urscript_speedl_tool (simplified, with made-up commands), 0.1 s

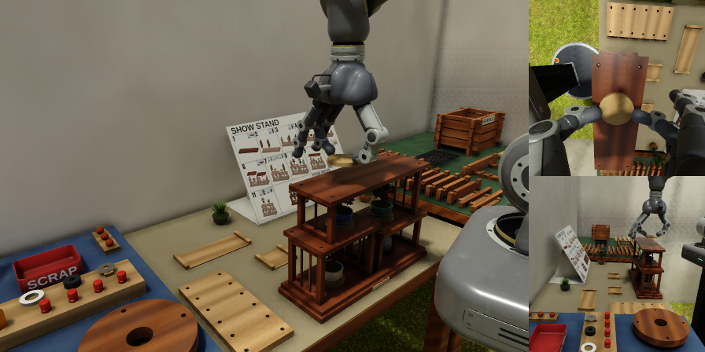R 145 229 707, 0 100 0, -62 0 79, 47, tips 0 -37 160, 30 95 176, 0 34 161, -30 100 174. Base. Camera 524, -1 35 94, 100 3 0

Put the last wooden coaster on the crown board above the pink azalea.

speedl(in_tool([0.003, -0.001, 0.004, 0.00, 0.00, 0.00]), a=5)
rq_move(201)
set_thumb([0.000, 0.000, 0.000])
set_index([0.000, 0.000, 0.000])
set_middle([0.000, 0.000, 0.000])
set_ring([0.000, 0.000, 0.000])
set_base([0.000, 0.000, 0.00])
